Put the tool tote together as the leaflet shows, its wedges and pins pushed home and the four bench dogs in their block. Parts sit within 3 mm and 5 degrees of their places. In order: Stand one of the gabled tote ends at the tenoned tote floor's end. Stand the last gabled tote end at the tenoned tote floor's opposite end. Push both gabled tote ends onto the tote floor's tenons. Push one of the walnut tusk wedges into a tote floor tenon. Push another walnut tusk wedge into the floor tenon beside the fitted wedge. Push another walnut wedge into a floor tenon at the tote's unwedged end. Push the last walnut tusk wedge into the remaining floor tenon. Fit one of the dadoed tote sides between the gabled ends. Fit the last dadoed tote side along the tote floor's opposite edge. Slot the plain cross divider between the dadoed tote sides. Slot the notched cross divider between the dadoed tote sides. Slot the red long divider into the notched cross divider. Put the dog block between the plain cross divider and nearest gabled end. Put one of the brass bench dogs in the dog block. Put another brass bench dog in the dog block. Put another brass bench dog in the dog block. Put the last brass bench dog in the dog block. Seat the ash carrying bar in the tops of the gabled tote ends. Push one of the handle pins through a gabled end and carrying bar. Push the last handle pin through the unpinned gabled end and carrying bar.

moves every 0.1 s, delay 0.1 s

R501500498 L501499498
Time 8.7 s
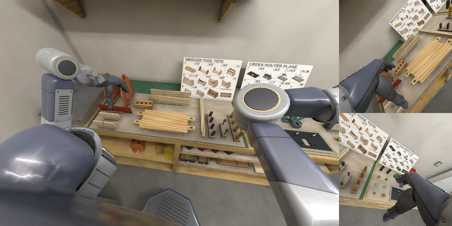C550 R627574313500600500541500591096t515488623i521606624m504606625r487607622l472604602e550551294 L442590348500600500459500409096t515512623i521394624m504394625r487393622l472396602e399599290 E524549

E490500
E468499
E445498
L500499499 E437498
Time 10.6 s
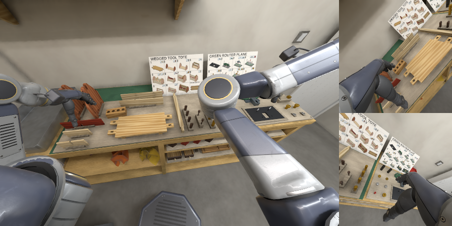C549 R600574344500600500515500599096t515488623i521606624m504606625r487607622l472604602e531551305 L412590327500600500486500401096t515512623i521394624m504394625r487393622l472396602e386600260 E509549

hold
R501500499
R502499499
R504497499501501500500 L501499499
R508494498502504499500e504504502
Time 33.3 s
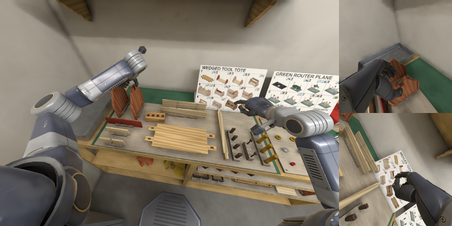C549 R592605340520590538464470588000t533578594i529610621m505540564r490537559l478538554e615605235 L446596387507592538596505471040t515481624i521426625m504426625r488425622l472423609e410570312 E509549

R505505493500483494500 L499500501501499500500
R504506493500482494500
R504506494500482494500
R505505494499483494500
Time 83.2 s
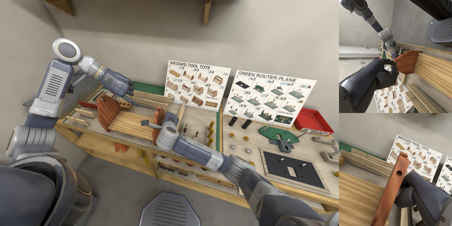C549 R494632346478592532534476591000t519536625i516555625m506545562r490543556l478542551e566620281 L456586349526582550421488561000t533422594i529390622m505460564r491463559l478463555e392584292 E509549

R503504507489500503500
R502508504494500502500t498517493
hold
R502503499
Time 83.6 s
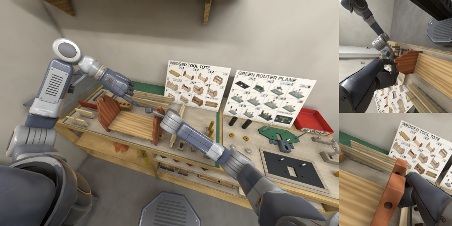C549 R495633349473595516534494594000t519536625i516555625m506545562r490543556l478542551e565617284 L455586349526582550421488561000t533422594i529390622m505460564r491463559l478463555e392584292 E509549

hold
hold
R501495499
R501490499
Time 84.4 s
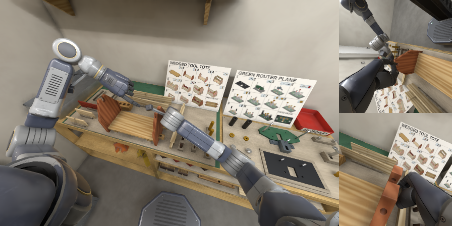C549 R495629349473595515534495594000t517536624i516555625m506545562r490543556l478542551e565616286 L456586349526582550422488561000t533422594i529390622m505460564r491463559l478463555e392584291 E509549

R515495495
R515495495
R509497496t499517494e507499499
hold
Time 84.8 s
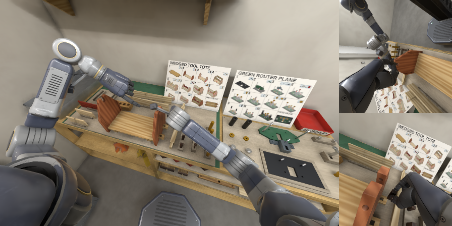C549 R501626347473595515534495594000t517536624i516555625m506545562r490543556l478542551e568617284 L456586349526582550422488561000t533422594i529390622m505460564r491463559l478463555e392584291 E509549

hold
R496504497507500498500
R492508495515500496500
R490509493518500495500
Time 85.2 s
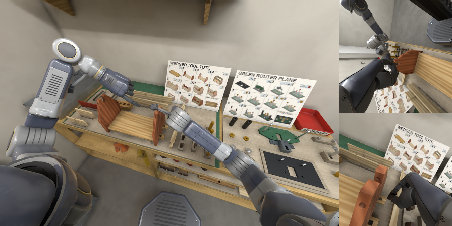C549 R500627347474595519534490593000t516536624i516555625m506545562r490543556l478542551e569617283 L455586349526582550421488561000t533422594i529390622m505460564r491463559l478463555e392584291 E509549

R490509493518500496500
R490510494518500496500
R491510495517500496500e500507490
R493507496510500498500
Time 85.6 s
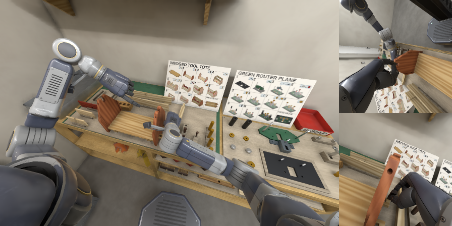C549 R496631346480588544533463587000t515536624i516555625m506545562r490543556l478542551e568622276 L455586349526582550422488561000t533422594i529390622m505460564r491463559l478463555e392584292 E509549

R496506498
R498505499
R499504499
R500503498
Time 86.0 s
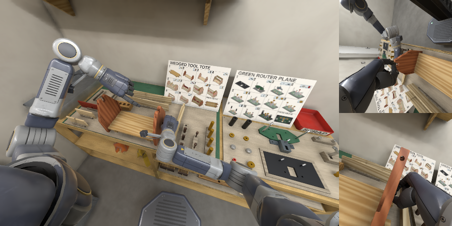C549 R494634345482584552532455584000t515536624i516555625m506545562r490543556l478542551e568623275 L456586349526582550422488561000t533422594i529390622m505460564r491463559l478463555e392584291 E509549

R501502497
R501501496501500500500
R500501496499500500500
R501499500492500502500
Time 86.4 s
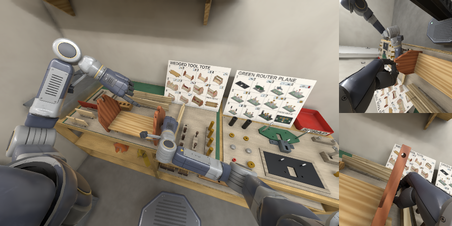C549 R493635344482583552532455583000t515536624i516555625m506545562r490543556l478542551e568624274 L456586349526582550422488561000t533422594i529390622m505460564r491463559l478463555e392584292 E509549

R503498506486499504500
R504498509483499505500
R504500508482499505500e499489515
R503501508483499505500e500489515
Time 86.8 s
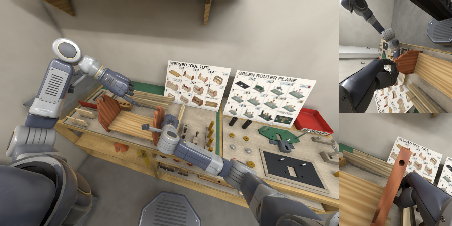C549 R494635346478590536533472590000t515536624i516555625m506545562r490543556l478542551e567622278 L456586349526582550421488561000t533422594i529390622m505460564r491463559l478463555e392584292 E509549

R504501508484499505500
R503503506489499504500
R501504503495500502500
R501503500
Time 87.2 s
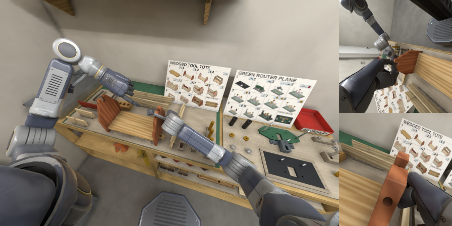C549 R495636349471594515533495594000t515536624i516555625m506545562r490543556l478542551e566618282 L456586349526582550421488561000t533422594i529390622m505460564r491463559l478463555e392584291 E509549

R501500499500500500500
hold
hold
R501504499500500500500t502521492i504481492
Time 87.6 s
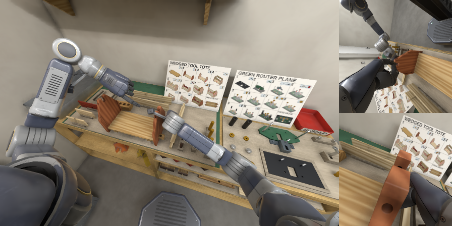C549 R494637349470595513533497594000t515536624i516555625m506545562r490543556l478542551e566618282 L456586349526582550422488561000t533422594i529390622m505460564r491463559l478463555e392584291 E509549

R501509499499500500500t502527488i505475488
R501511500t502528488i505474487
R501511500499500500500
R501507499i505473487
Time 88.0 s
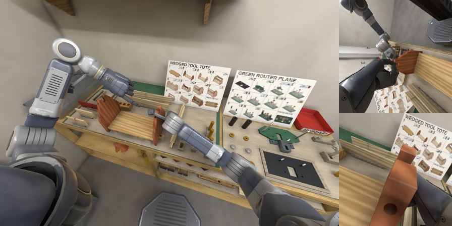C549 R494639350470595513533498594000t516537624i516555625m506545562r490543556l478542551e566619282 L456586349526582550422488561000t533422594i529390622m505460564r491463559l478463555e392584292 E509549

R502503499
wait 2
Rt501521492i504479491
Rt500507498i501493498
Rt500499500i501501500
Rt500498500i500502500
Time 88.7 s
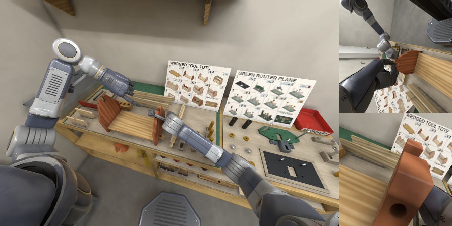C549 R494641350470595512533498594000t516536624i516555626m506545562r490543556l478542551e566619281 L456586349526582550421488561000t533422594i529390622m505460564r491463559l478463555e393584292 E509549

Rt500497500i500503500
Rt500497500i500504500
Rt499493500i499508500m500499505r500498504l500500503
Rm500499504l500499503
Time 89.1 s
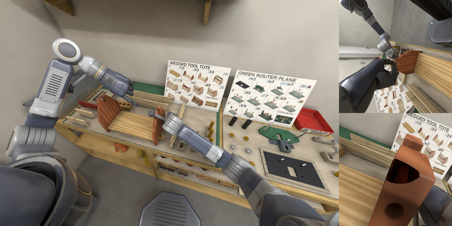C549 R494642349470595512533498594004t516532624i516559626m506545562r490543556l478542551e566619281 L456586349526582550422488561000t533422594i529390622m505460564r491463559l478463555e392584291 E509549

Rt499497500m500499508r500498507l501498506
Rm500500505r500500504l500499503
R501497498t500501500r500500502l500500503
R503488498m500500502r500500502l500500502
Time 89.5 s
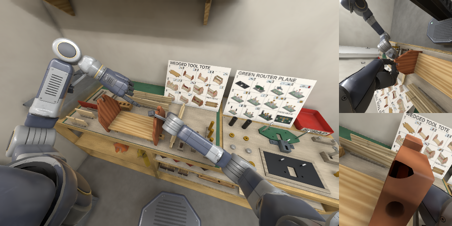C549 R494642349470595512533498594012t515527624i516566626m506543570r490541562l479540556e566619281 L455586349526582550421488561000t533422594i529390622m505460564r491463559l478463555e392584291 E509549

R507478497m500500502
R513474496m500500502r500500502e507493506
R519477494m500500502r500500502l500500501e512495503
R531489491501500499500m500500502e518504489
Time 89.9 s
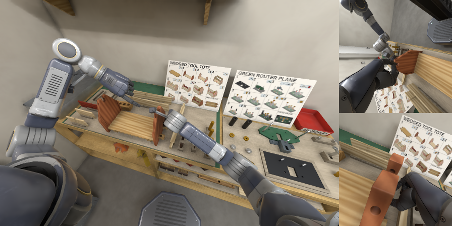C549 R497634349470595512533498594012t515528624i516566626m506544572r490541564l478540558e568618282 L456586349526582550421488561000t533422594i529390622m505460564r491463559l478463555e392584291 E509549

R541500488502500498500e523513474
R545506486502500497500l501499501e523516466
R544506487502500497500e520515465
R534505490e514511471
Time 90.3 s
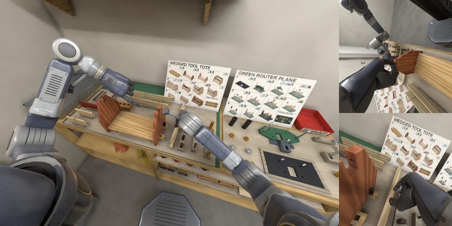C549 R513632344473595515533495594012t515528624i515566626m507543574r490541566l478540559e577622273 L456586349526582550422488561000t533422594i529390622m505460564r491463559l478463555e392584291 E509549

R523503493501500499500
R512502496
hold
R501500499
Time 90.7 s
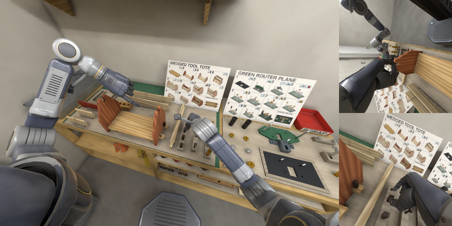C549 R524634342474595516533493594012t515528624i515566626m507543574r490541566l479539560e581626263 L455586349526582550422488561000t533422594i529390622m505460564r491463559l478463555e392584292 E509549

hold
R501501499
R500507498
R500513498
R501514499
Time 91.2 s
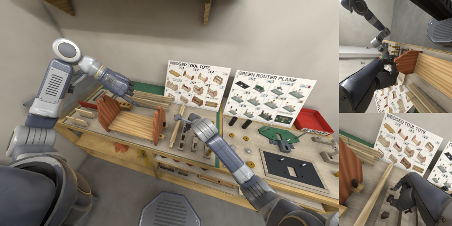C549 R524635341474595516533493594012t515528624i515566626m507543574r490541566l479539560e580627262 L455586349526582550422488561000t533422594i529390622m505460564r491463559l478463555e392584291 E509549

R501512499
hold
R501502498
R501500499
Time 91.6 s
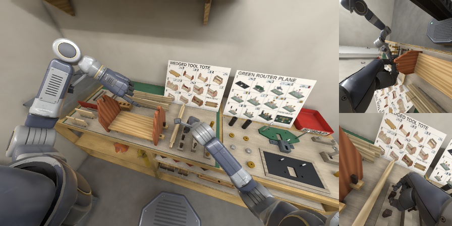C549 R524640341474595516533493594012t515528624i515566626m507543574r490541566l479539560e579629258 L455586349526582550422488561000t533422594i529390622m505460564r491463559l478463555e392584292 E509549

Rt500505500i500493500
hold
Rt500505500i501493500
Rt500505500i501493500
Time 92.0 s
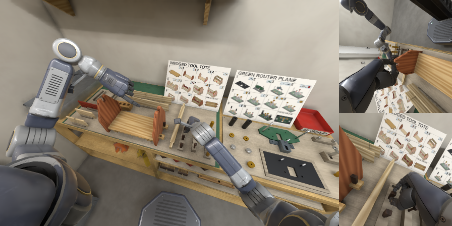C549 R524641341474595516533493594006t515531625i515561626m507544574r490541566l479539560e579629258 L455586349526582550422488561000t533422594i529390622m505460564r491463559l478463555e392584292 E509549

Rt500505500i501493500
Rt500505500i501493499
Rt500504498i501493497
Rt501511496i502488495m500500497r500500498l500500498
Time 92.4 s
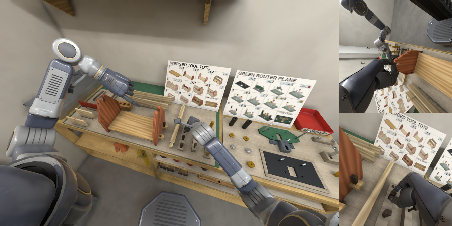C549 R524640342474595516533493594000t515534625i516556627m507544574r490541566l479539560e579629258 L455586349526582550422488561000t533422594i529390622m505460564r491463559l478463555e392584292 E509549

Rt502518493i503483492r500500497
Rt502519493i503483493m500500497l501500497
Rm500500497r500500497
Rm500500497r500500497l501501497
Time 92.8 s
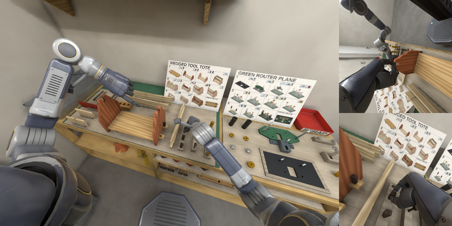C549 R524641341474595516533493594000t515535624i517554626m507544571r490541563l479539558e579629258 L455586349526582550422488561000t533422594i529390622m505460564r491463559l478463555e392584292 E509549

Rt502517494i502482493m500500497
Rm500500497r500500497l500500498
Rm500500497l500500498
R501493499i495482492m500500497r500501497l500500498
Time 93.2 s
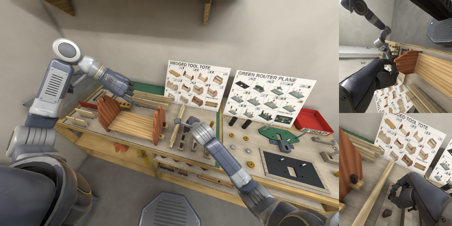C549 R524641341475595516533493594000t516536624i525554626m507544568r490541560l479540555e579629258 L455586349526582550422488561000t533422594i529390622m505460564r491463559l478463555e392584292 E509549

R500482499
R500471498t504518493i495482491m500501498r499501498l500501498e507488522
R499464497
R491471493504500499500t510517494i501483493m500501498r499501499
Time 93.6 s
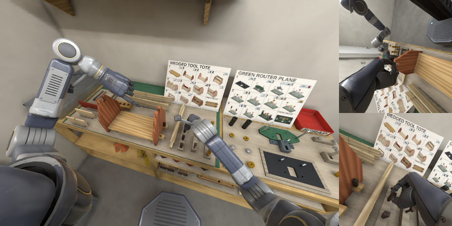C549 R524634341474595516533493594000t511536624i519554626m507544564r490541557l479540552e581626263 L455586349526582550421488561000t533422594i529390622m505460564r491463559l478463555e392584291 E509549

R478487486509500498500i503485494l500501499
R467499479513500497500
R461503476516500497500i498482492r500501499e484510491
R459504474517500497500e483508493
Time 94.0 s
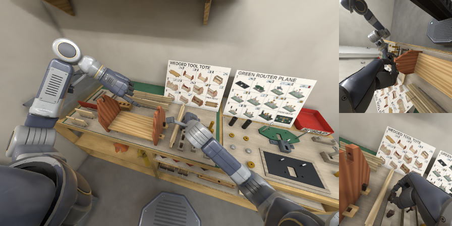C549 R515626337477593528533481593000t514536624i519554626m507545563r490542556l478541551e577626266 L455586349526582550422488561000t533422594i529390622m505460564r491463559l478463555e392584291 E509549

R460504475517500497500e482507497
R465504478515500498500t508517494i494481491e483504501
R474503484511500498500
R485502490507500499500t510515495
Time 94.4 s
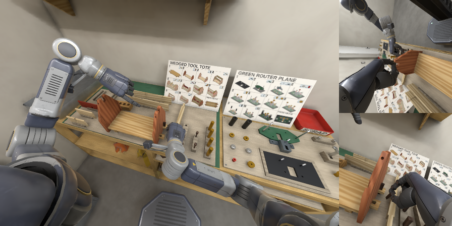C549 R498628327481585550532457585000t513538623i526552626m507545563r490543556l478541551e570629265 L455586349526582550421488561000t533422594i529390622m505460564r491463559l478463555e392584292 E509549

R495501495t511517494i500482492
R500500498i502484493
Rt502519493i502485494
Rt498518493
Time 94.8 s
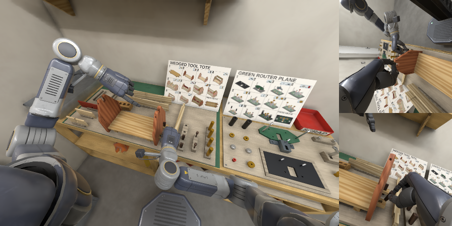C549 R494628325482582555531452582000t524535624i516553626m507545563r490543556l478541551e568629265 L456586349526582550422488561000t533422594i529390622m505460564r491463559l478463555e392584292 E509549

Rt496517494i503485494
Rt495514495i503485494
Rt494512496i502487495
Rt495510497i502488496
